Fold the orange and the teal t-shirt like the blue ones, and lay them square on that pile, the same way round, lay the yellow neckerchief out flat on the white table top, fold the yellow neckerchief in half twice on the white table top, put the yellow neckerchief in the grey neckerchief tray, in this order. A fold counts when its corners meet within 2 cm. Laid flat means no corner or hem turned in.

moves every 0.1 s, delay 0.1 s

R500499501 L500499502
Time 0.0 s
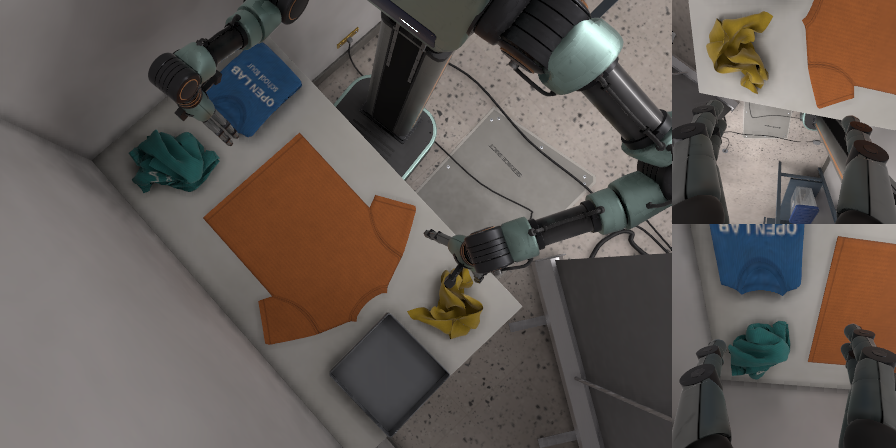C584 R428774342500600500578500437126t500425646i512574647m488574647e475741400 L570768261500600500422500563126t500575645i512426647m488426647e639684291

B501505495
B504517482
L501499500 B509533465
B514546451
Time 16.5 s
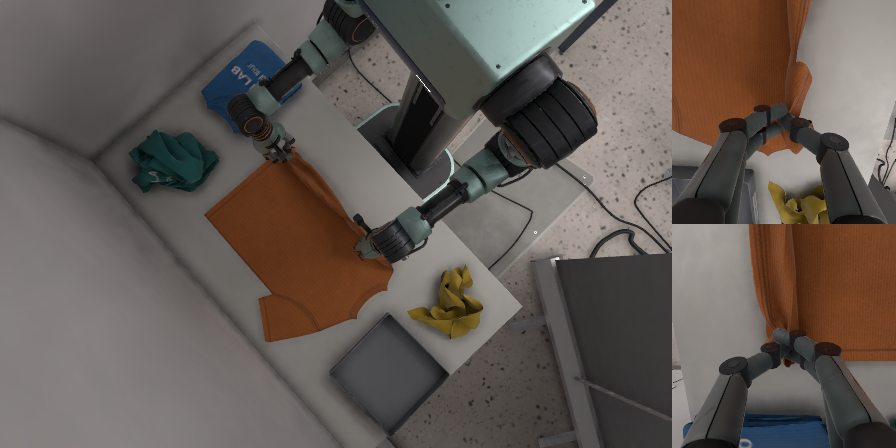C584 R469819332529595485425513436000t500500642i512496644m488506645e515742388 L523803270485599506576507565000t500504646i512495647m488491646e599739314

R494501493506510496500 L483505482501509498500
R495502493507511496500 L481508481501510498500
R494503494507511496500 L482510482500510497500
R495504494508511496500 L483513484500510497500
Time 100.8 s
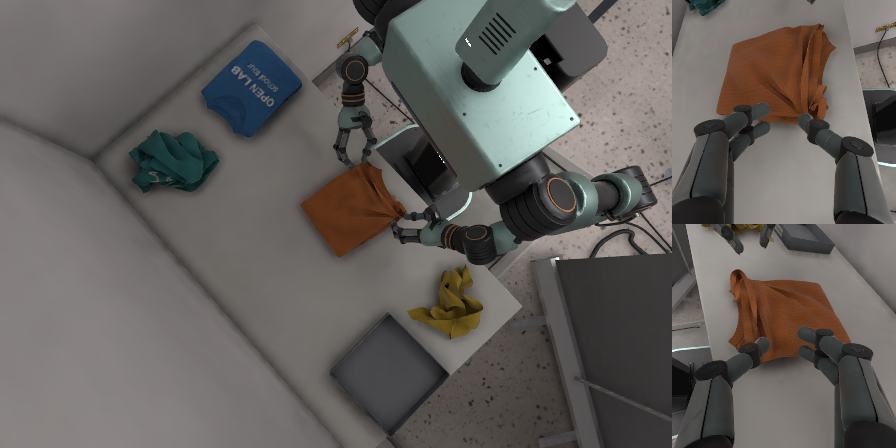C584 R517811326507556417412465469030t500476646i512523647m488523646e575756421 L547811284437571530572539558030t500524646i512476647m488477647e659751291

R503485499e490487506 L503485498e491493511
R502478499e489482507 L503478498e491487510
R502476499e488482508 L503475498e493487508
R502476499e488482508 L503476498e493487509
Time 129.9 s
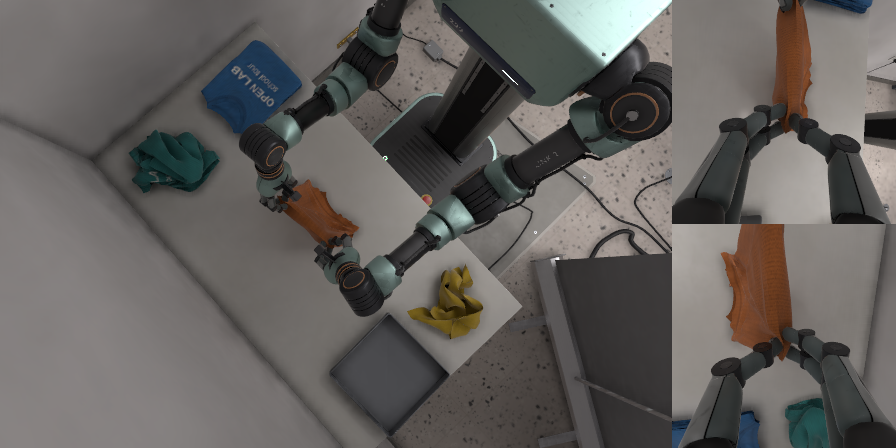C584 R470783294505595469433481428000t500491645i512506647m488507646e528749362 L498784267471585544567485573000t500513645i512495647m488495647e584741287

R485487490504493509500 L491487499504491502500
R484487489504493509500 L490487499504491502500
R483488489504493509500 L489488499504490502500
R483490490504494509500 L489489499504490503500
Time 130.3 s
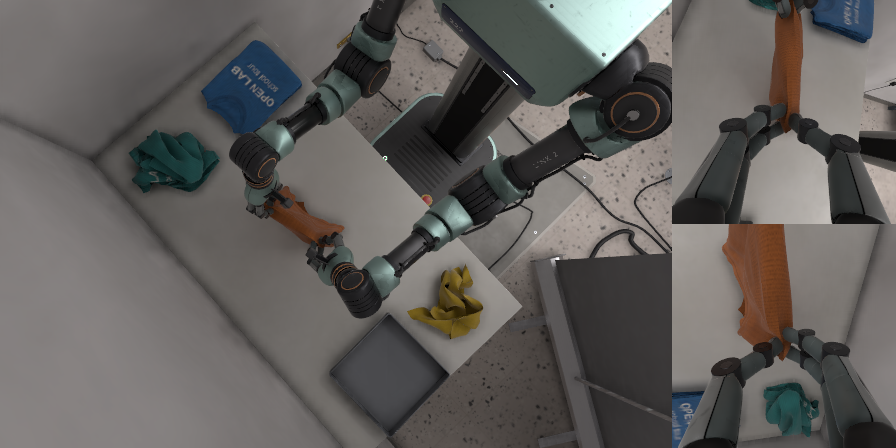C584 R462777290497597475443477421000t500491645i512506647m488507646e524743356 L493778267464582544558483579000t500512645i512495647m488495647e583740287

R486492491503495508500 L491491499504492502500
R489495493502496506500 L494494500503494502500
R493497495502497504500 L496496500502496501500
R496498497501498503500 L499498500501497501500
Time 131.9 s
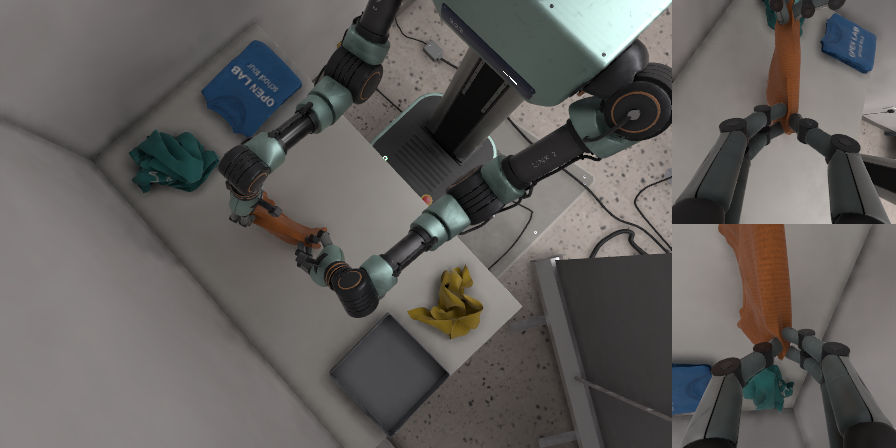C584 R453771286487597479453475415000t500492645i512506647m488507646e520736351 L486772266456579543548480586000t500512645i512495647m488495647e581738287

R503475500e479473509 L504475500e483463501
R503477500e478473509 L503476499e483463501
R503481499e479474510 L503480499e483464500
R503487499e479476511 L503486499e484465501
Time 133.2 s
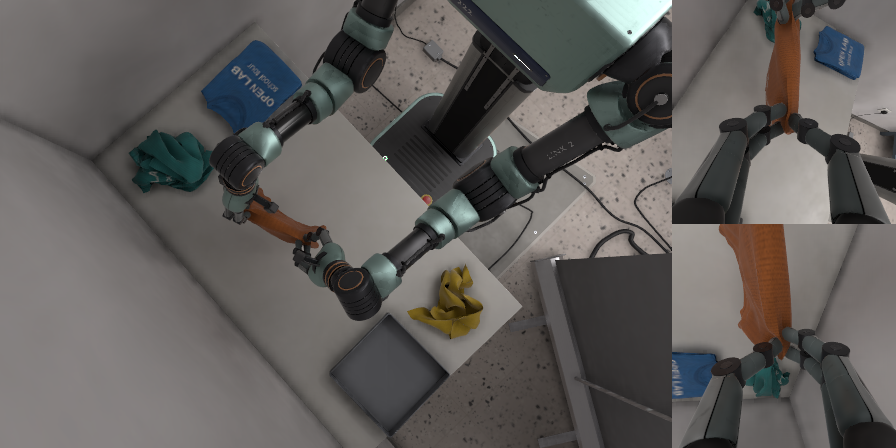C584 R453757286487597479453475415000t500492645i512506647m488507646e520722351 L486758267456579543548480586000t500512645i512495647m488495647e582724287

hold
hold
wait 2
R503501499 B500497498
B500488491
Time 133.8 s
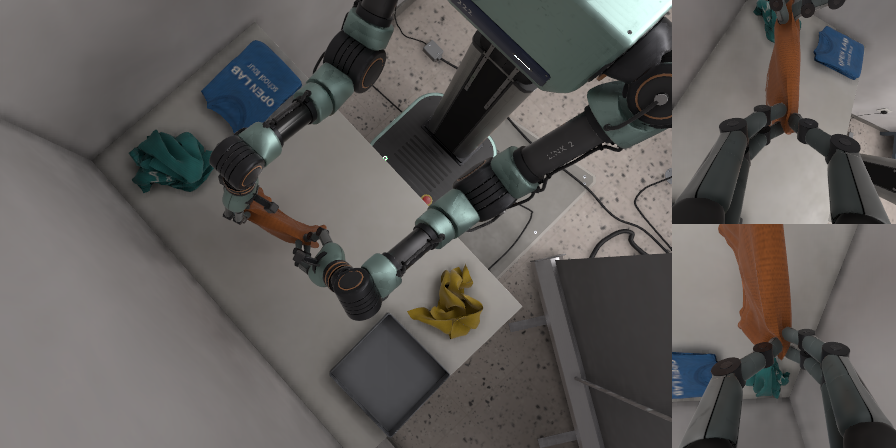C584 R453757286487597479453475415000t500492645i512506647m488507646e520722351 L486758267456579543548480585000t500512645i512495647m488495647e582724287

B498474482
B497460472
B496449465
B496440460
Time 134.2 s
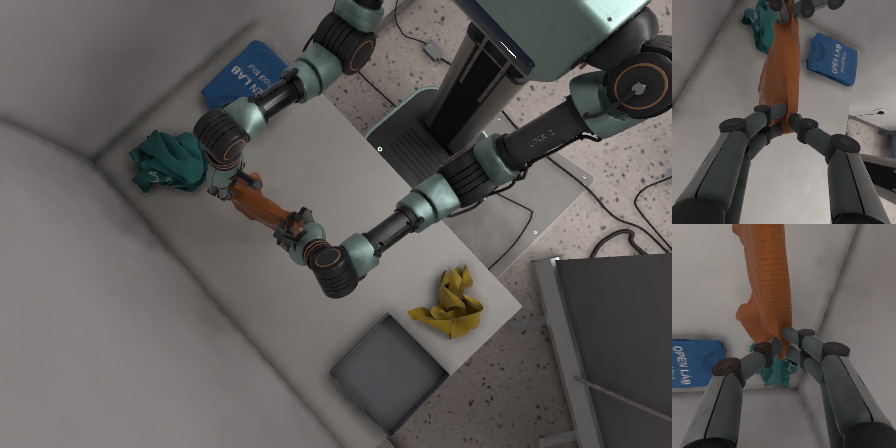C584 R442757303485597480448475418000t500492645i512506647m488507646e514722362 L475758282458578546553480582000t500512645i512495647m488495647e572724296

B494436456
B493437456
B493440457
B495447461
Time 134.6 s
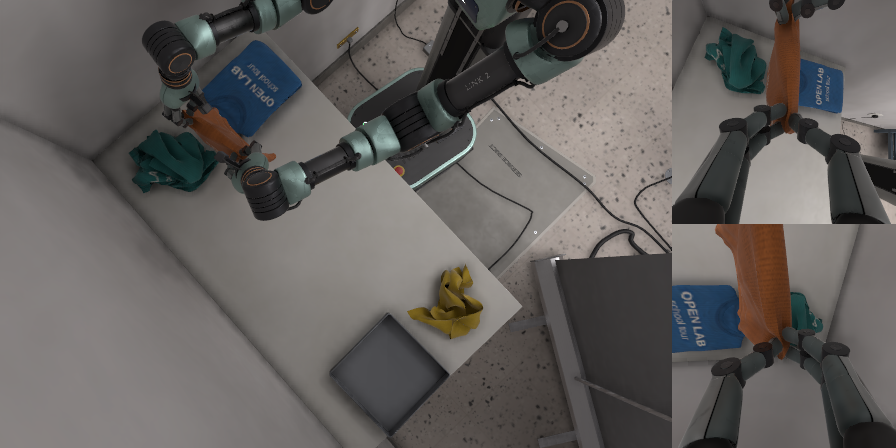C584 R418759343484597482439476425000t500492645i512506647m488507646e498722393 L447759319465579550562479576000t500512645i512495647m488495647e549724320

B496459469
L503493505 B495473476
R504500501 B496488487
L502491490501499503500
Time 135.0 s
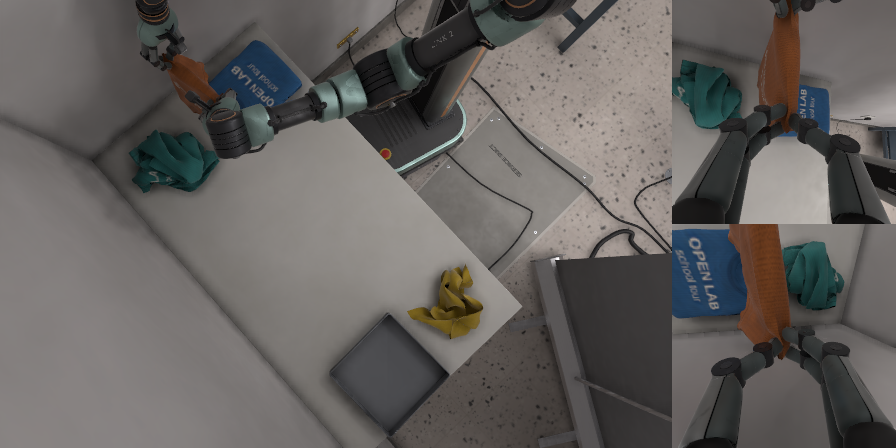C584 R407758374482597482433475430000t500492645i512506647m488507646e490724419 L436759347470579553568479571000t500512645i512495647m488495647e534725342

R506500486
hold
L498503500
hold
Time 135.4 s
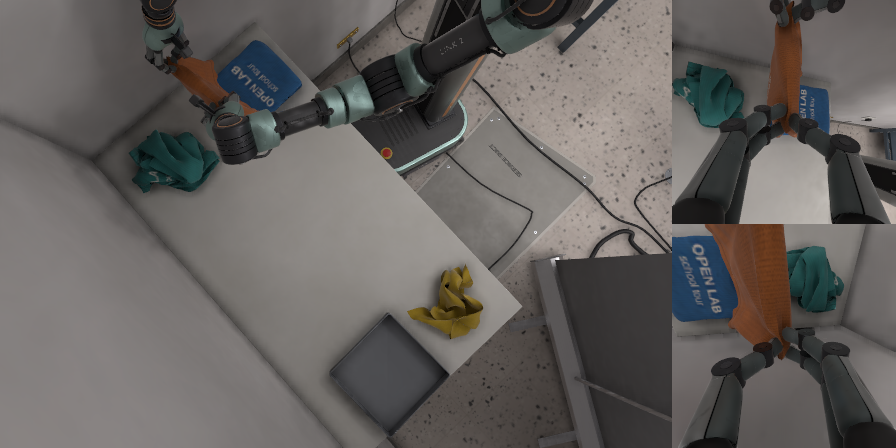C584 R411757369481597484433475430000t500492645i512506647m488507646e490723419 L438758342467578554568479571000t500512645i512495647m488495647e533724342

hold
hold
R505499497 L506499496500500500500
hold
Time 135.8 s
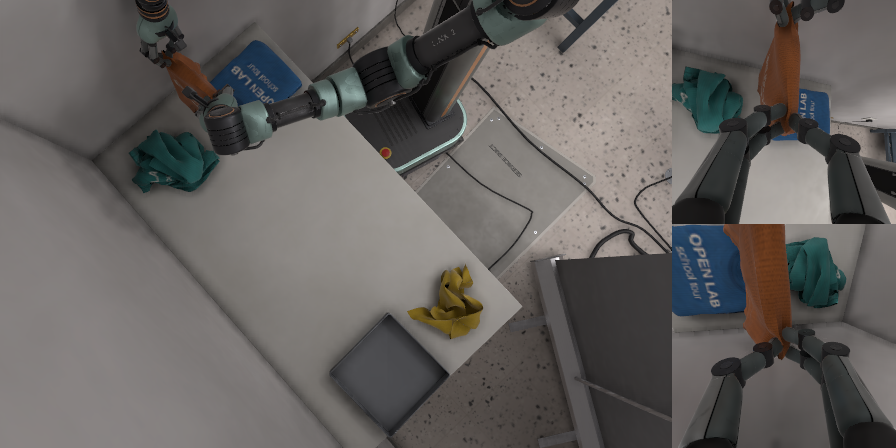C584 R407758373482597483433475430000t500492645i512506647m488507646e489723420 L435758346468579553568480571000t500512645i512495647m488495647e532724343

hold
R505499501 L505499500
R503499503500500500500
hold
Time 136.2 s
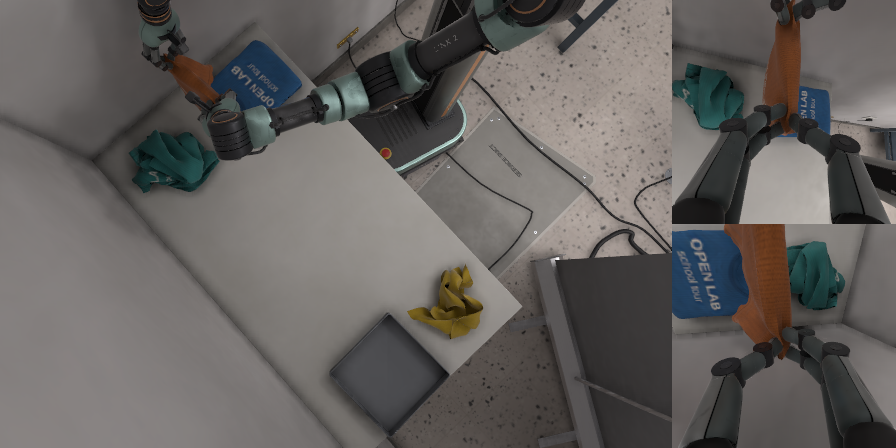C584 R409757372482597483433475430000t500492645i512506647m488507646e490723420 L436758344468578553568480571000t500512645i512495647m488495647e533724343

hold
hold
hold
hold
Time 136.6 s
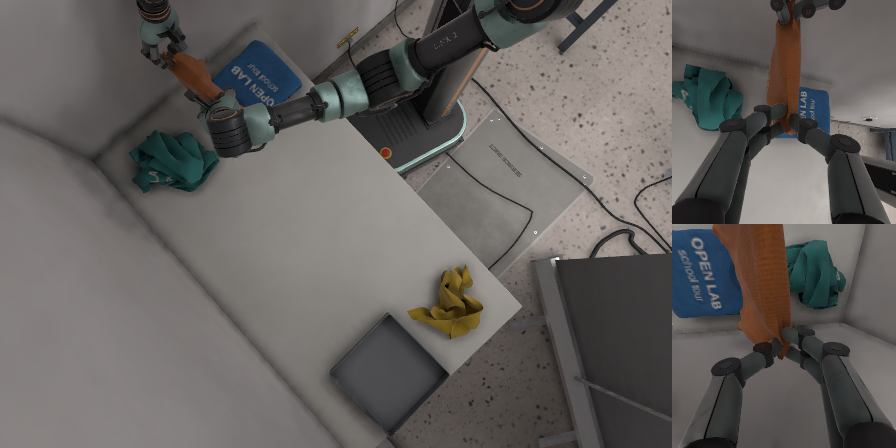C584 R408758372482597483433475430000t500492645i512506647m488507646e489723420 L436758345468579553568480571000t500512645i512495647m488495647e533724343

hold
hold
hold
hold
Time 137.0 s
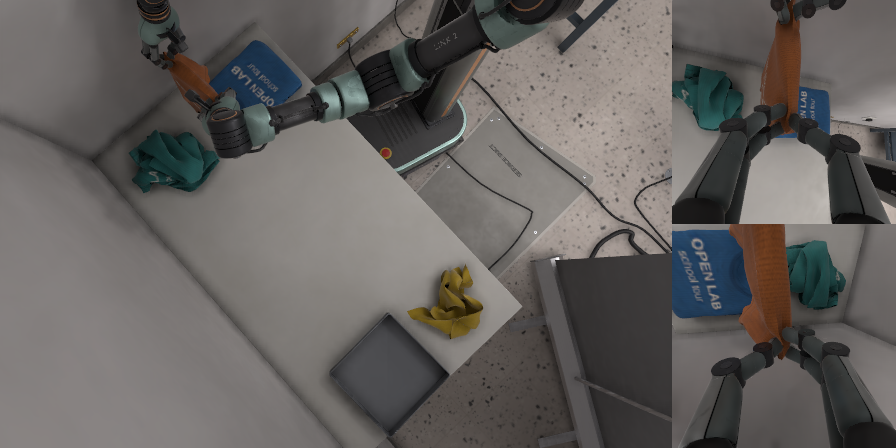C584 R409757372482597483433475430000t500492645i512506647m488507646e489723420 L436758345468579553568480571000t500512645i512495647m488495647e533724343

hold
hold
hold
hold
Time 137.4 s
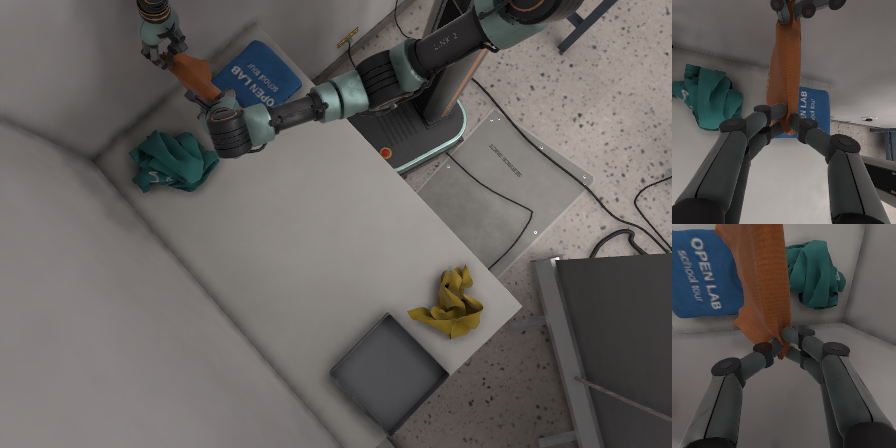C584 R408758372482597483433476430000t500492645i512506647m488507646e489723420 L436758345468579553568480571000t500512645i512495647m488495647e533724343

hold
hold
hold
hold
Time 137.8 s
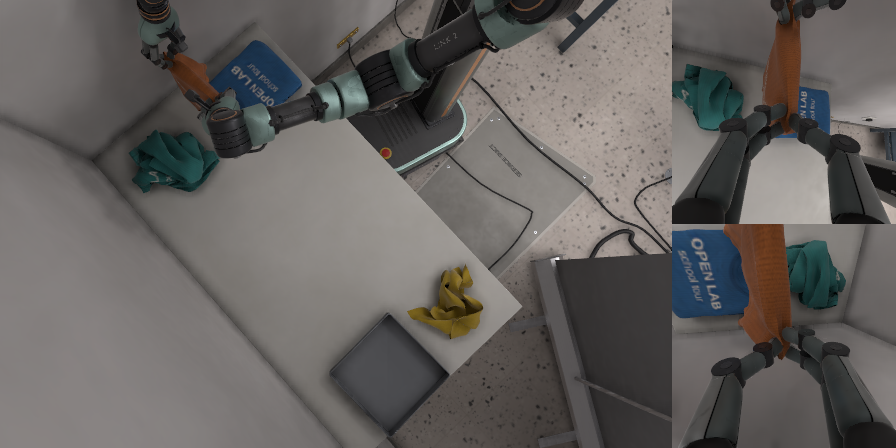C584 R408757372482597483433475430000t500492645i512506647m488507646e489723420 L436758345468579553568480571000t500512645i512495647m488495647e533724343

hold
hold
hold
hold
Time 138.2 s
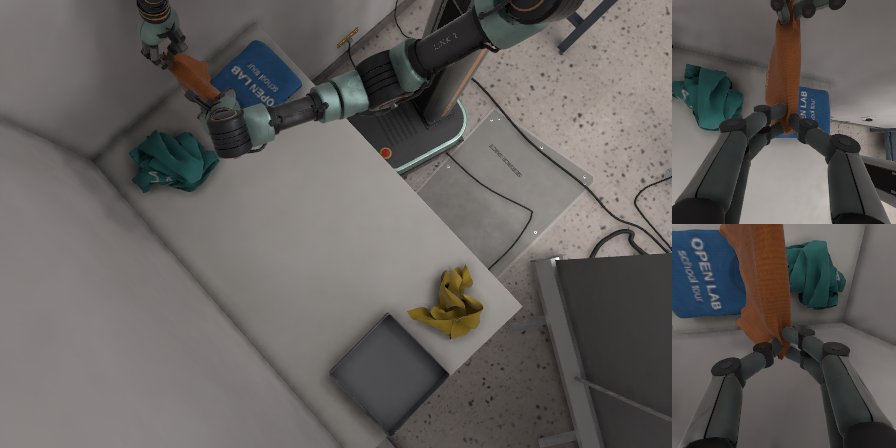C584 R408757372482597483433475430000t500492645i512506647m488507646e489723420 L436758345468579553568480571000t500512645i512495647m488495647e533724343

hold
hold
hold
hold
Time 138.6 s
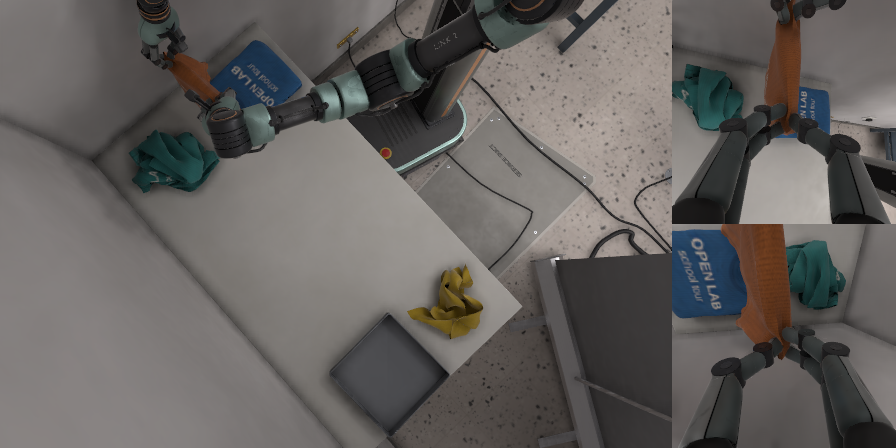C584 R408757372482597483433475430000t500492645i512506647m488507646e489723420 L436758345468579553568480571000t500512645i512495647m488495647e533724343

hold
hold
hold
hold
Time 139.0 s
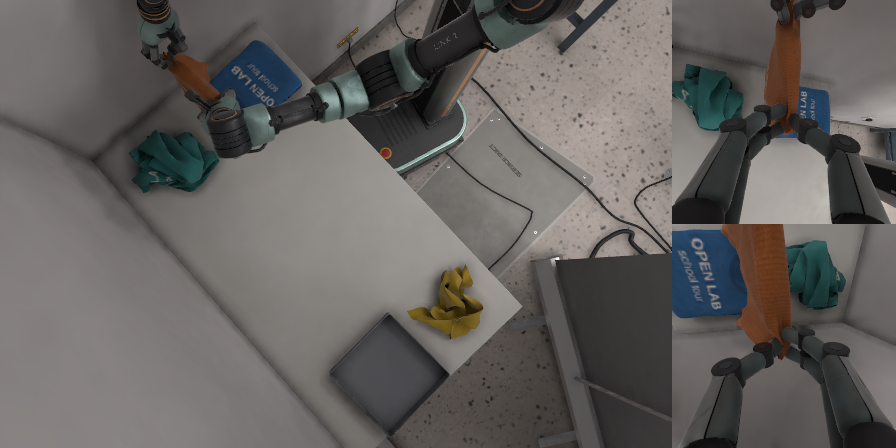C584 R408757372482597483433475430000t500492645i512506647m488507646e489723420 L436758345468579553568480571000t500512645i512495647m488495647e533724343

hold
R503501499499500501500 L503500499
R504502498499500502500 L504501498501500500500
R505504498497499503500 L504503497502500499500
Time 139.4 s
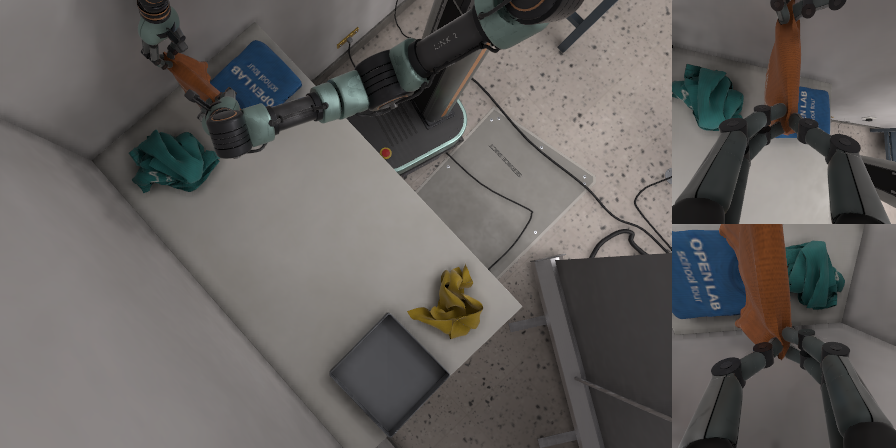C584 R408758372482597482433474431000t500492645i512506647m488507646e489723420 L436758345468579553568480571000t500512645i512495647m488495647e533724343

R506506497496499504500 L505505496502500498500
R506508497494499506500 L505507495503500497500
R507509496492499507500 L506508495504499497500
R507511497491498507500 L505510495504499496500
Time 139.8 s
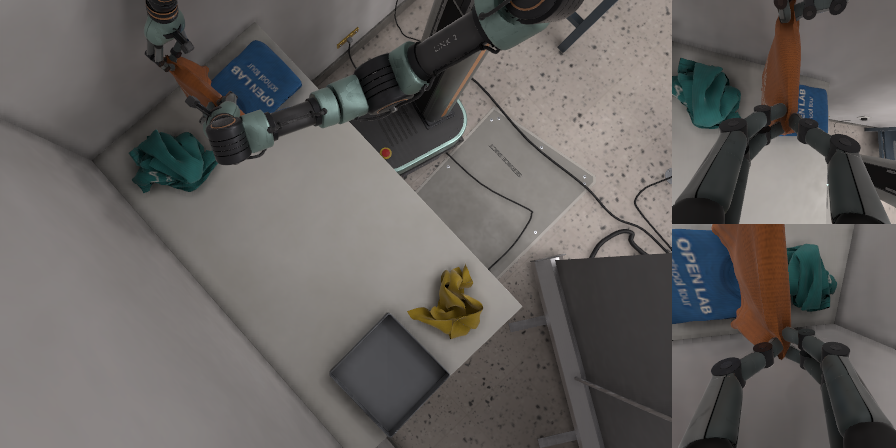C584 R409760371476594475435466432000t500492645i512506647m488507646e493727422 L437761343471578556567475570000t500512645i512495647m488495647e532724341

R506512498491498507500 L505510496504500496500
R505512500491499508500 L505509499504500498500
R506511502492500509500 L506510501503499500500
R508511504492500509500 L508510503503498501500
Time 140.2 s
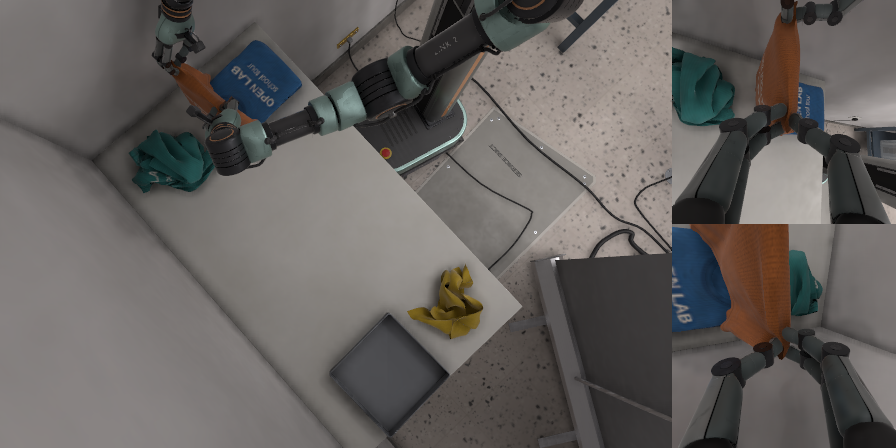C584 R410765371467587463440451437000t500492644i512506647m488507646e501733428 L437765343474576560565469569000t500512645i512495647m488495647e531722337

R510511505493500509500 L510509505504499501500
R511512507493501509500 L511510507504499501500
R512512508493501508500 L511510508504499501500
R512511508493500508500 L511509508503499501500
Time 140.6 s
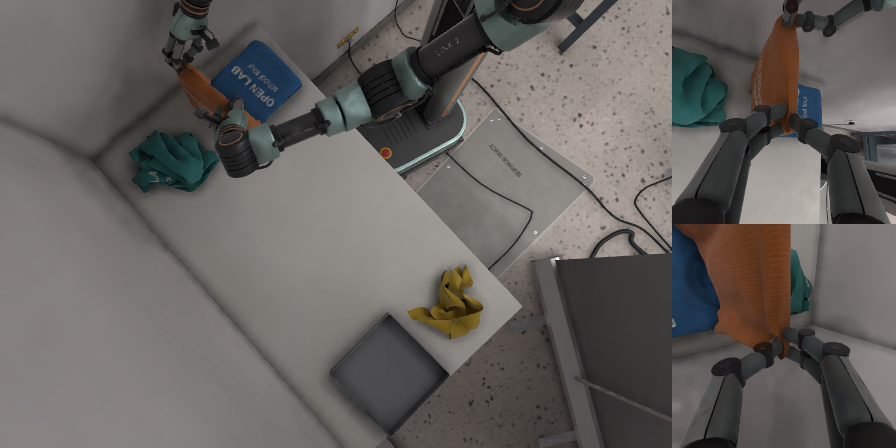C584 R413769374457578455446438444000t500492644i512506647m488507646e511739434 L440769345472573562565466568000t500512645i512495647m488495647e534725338

R512511508493500508500 L512509508503499501500
R512511508493500508500 L512510508504499501500
R512511508494500508500 L512510508504499501500
R511512507494500508500 L511510507504499501500
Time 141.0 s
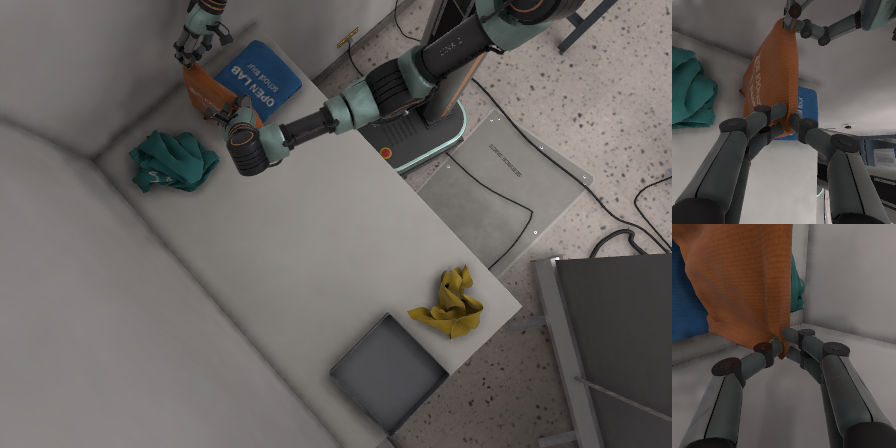C584 R417773377449568448453427451000t500492644i512506647m488507646e520743442 L443773349471570565564463568000t500512645i512495647m488495647e538728340

R511512507494501508500 L511510507504498502500
R511512507494501507500 L511511507504498502500
R511512507494501506500 L511511507504498503500
R511512507494501506500 L511510507504498503500
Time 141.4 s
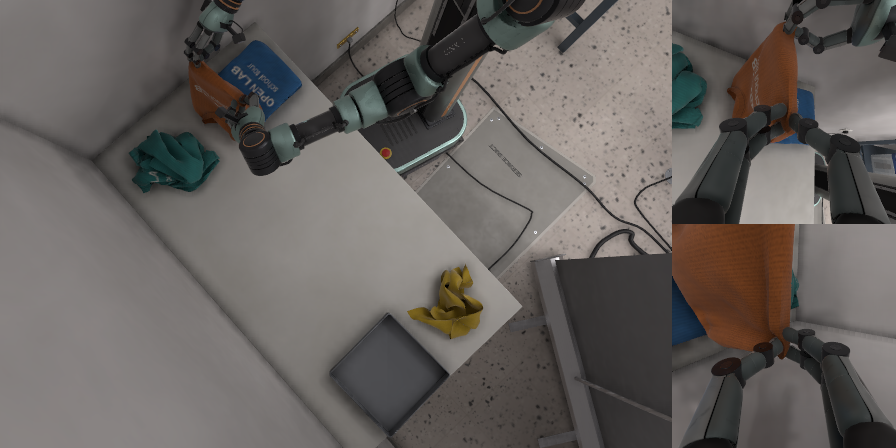C584 R420777381442558443460419458000t500492644i512506647m488507646e529745449 L446777352468566568563461567000t500512645i512495647m488495647e542732342

R511513507494500507500 L512511507504498503500
R512512507494500507500 L511511507504498503500
R511511507494501507500 L511511507504498503500
R510510505495501506500 L510509506504498502500
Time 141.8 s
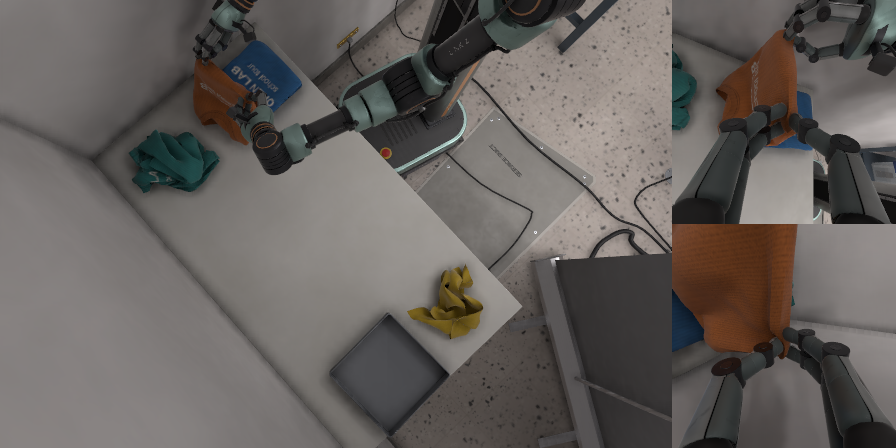C584 R423782384437548439467412465000t500492644i512506647m488507646e535746455 L450782355464561571563460567000t500512645i512495647m488495647e547735344

R508509504496500505500 L509507504503498502500
R506505502498500503500 L507504502
R504503501499500502500 L505503501501499501500
R503501500
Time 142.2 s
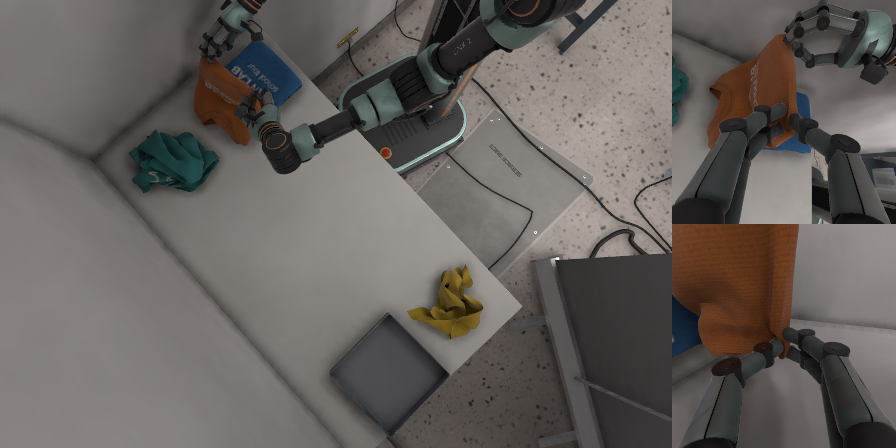C584 R426784386434541438472409470000t500492644i512506647m488507646e538745458 L452784357461558572563460567000t500512645i512495647m488495647e551737346

hold
hold
hold
R503499498
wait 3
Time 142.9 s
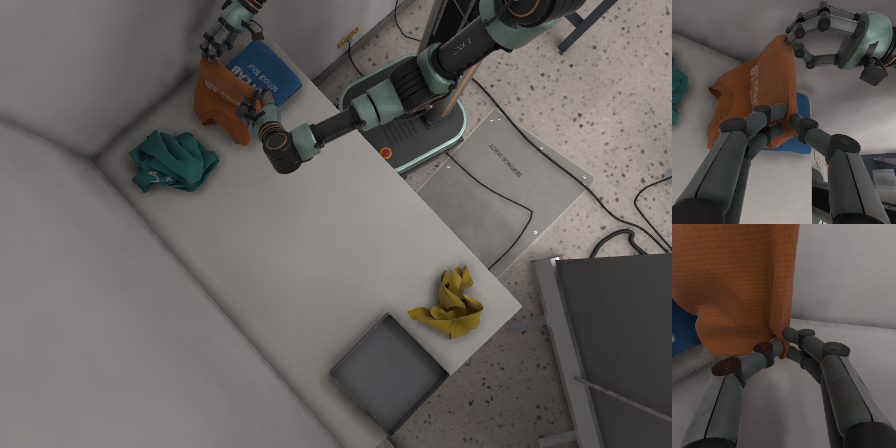C584 R426785387433541437473409470000t500492644i512506647m488507646e538745459 L452785357461557572563460567000t500512645i512495647m488495647e551737346

R502500495 L504500497 B500499497
R502500490500499500500 L505500493500499500500 B499499493
R503499484500498500500 L506499488500498500500 B498500488
R503499481500497500500 L507499485501497500500 B497500485
R504498478500496500500 L508500482501496501500 B497500483
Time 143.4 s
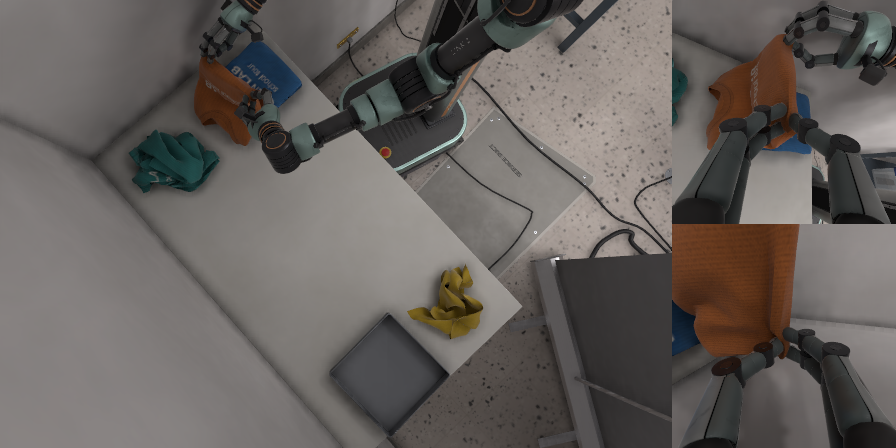C584 R425785387433541438472409470000t500492644i512506647m488507646e539745457 L451785358461558572563460567000t500512645i512495647m488495647e551737346

R504498479500496500500 L508500482500496501500 B497500483
R504499482500497500500 L507499486500497500500 B497500485
R504499487 L506499490 B498500491
hold
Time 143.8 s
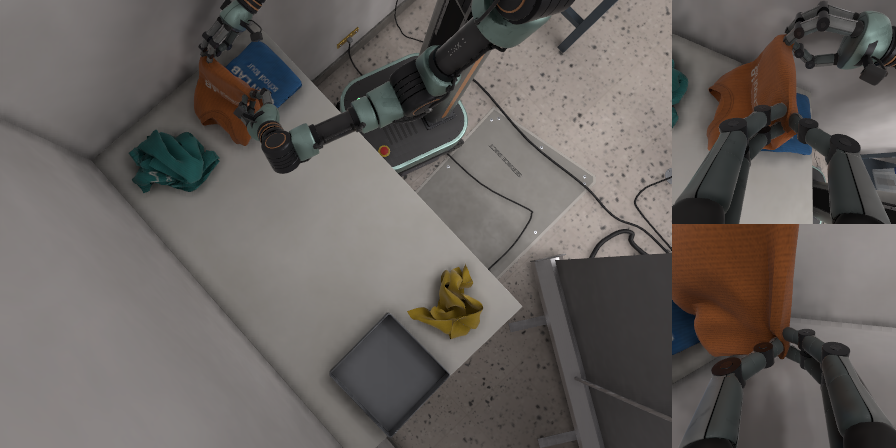C584 R425785387433541438472409470000t500492644i512506647m488507646e541745454 L451785358461558572563460566000t500512645i512495647m488495647e552739344

R504498496500499501500
hold
L504500498
hold
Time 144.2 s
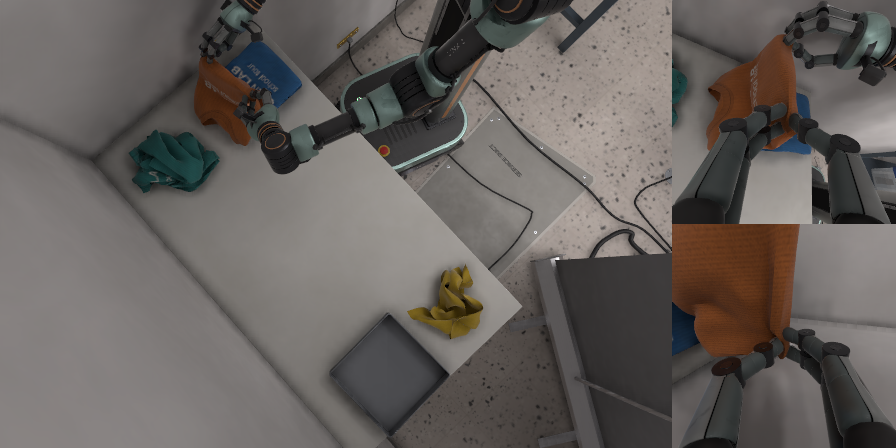C584 R425785387433541438472409470000t500492644i512506647m488507646e541745454 L451784357461557572563459566000t500512645i512495647m488495647e552739344

hold
hold
R503500497
hold
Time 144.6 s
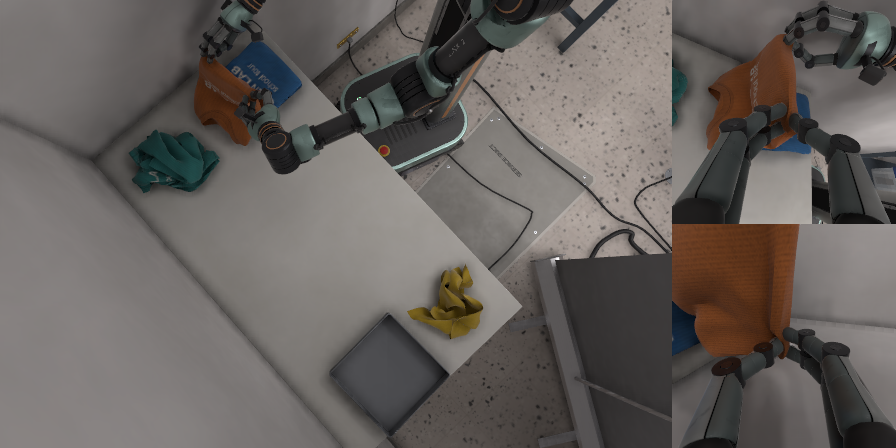C584 R425785387433540438472409470000t500492644i512506647m488507646e541745454 L452784357461557572563459566000t500512645i512495647m488495647e553739344

hold
R501499500 L503500499
R502499500500500500500
R502499499
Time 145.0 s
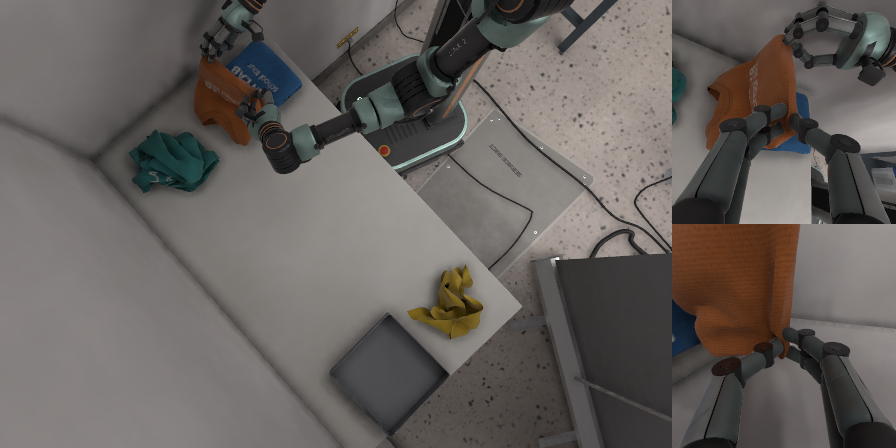C584 R425785387433541438472409470000t500492644i512506647m488507646e541745454 L452784358461557572563459566000t500512645i512495647m488495647e553739344

hold
hold
hold
L503500498
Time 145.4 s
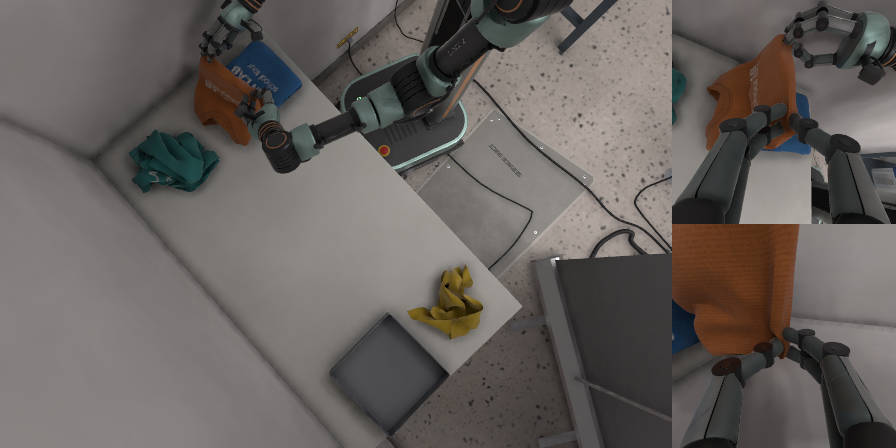C584 R425785387433541438472409470000t500492644i512506647m488507646e541745454 L452784358461557572563459566000t500512645i512495647m488495647e553739344

hold
hold
R503500498 L504501499
R504501499 L504502501
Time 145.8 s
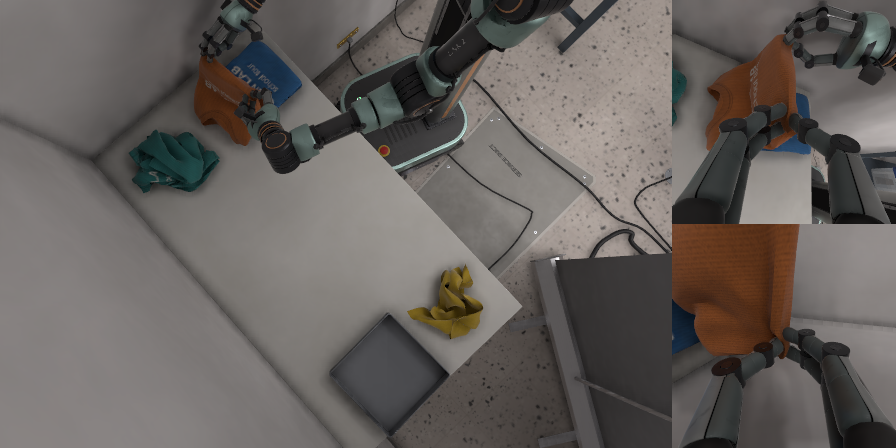C584 R425785387433541438472409470000t500492644i512506647m488507646e541745454 L451784358461557572563459566000t500512645i512495647m488495647e553739344

R506503501 L505504502
R507505502 L506505504500500500500
R508507504500501500500 L508508506
R509509505 L509509508500500500500
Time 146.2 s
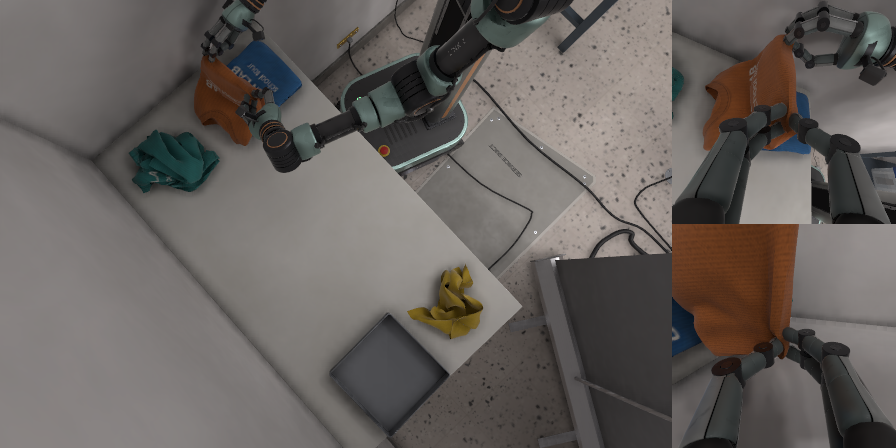C584 R426786388433541438472409470000t500492644i512506647m488507646e542745455 L452786359461558572563459566000t500512645i512495647m488495647e553739345

R510510506501501501500 L509511508
R510510506501501501500 L509511508
R511510505 L509511508499500499500
R511510505 L510510508
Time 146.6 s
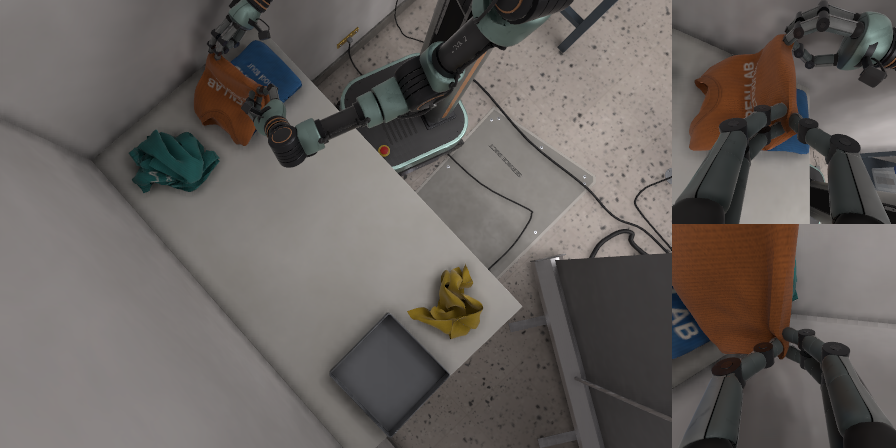C584 R429790392432541440472409470000t500492644i512506647m488507646e545745457 L455790363462558572563459566000t500512645i512495647m488495647e555740348

R511511506500501500500 L510510508500500500500
R510510506 L510511507501499501500
R510509506501501499500 L510511507502499502500
R510509506 L511511507
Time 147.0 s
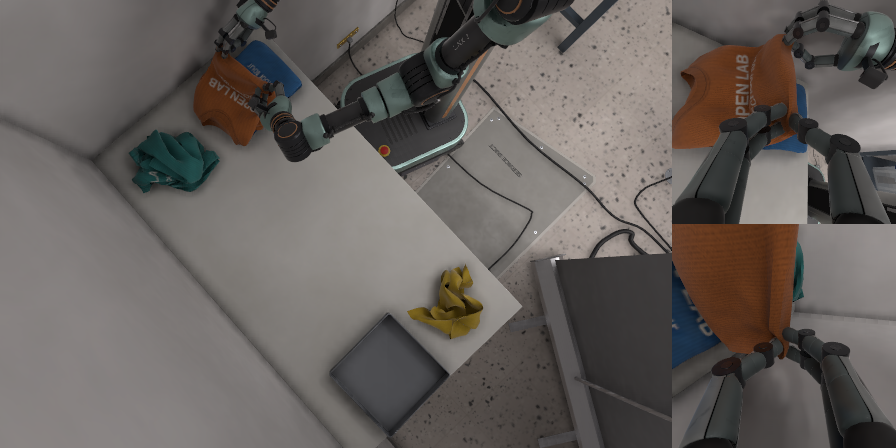C584 R432795395431541440472409470000t500492644i512506647m488507646e547745459 L458794366462558572563460567000t500512645i512495647m488495647e558741351

R510510506501500500500 L510510507502499501500
R510510506501500500500 L510510506501499501500
R509508505 L509509505501499501500
R508506503501500499500 L508507504501499501500
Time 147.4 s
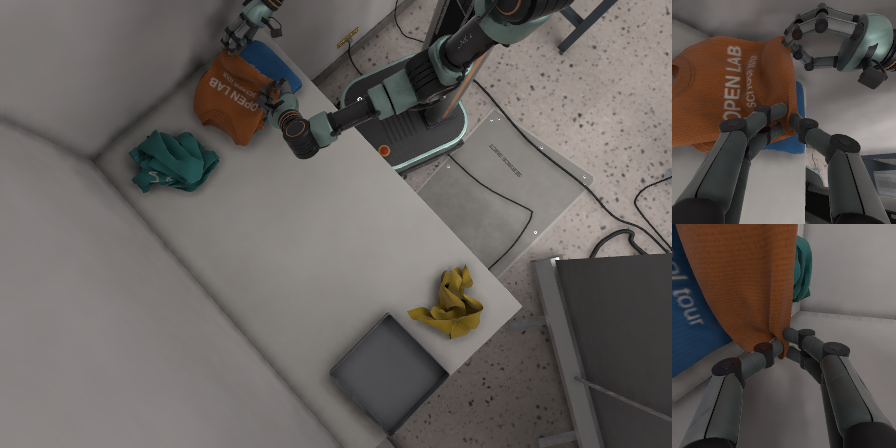C584 R435799398431542441471410469000t500492644i512506647m488507646e549745461 L461799370460556572563459566000t500512645i512495647m488495647e561742353

R506504502 L507505502501499501500
R505502500 L505503501
hold
hold
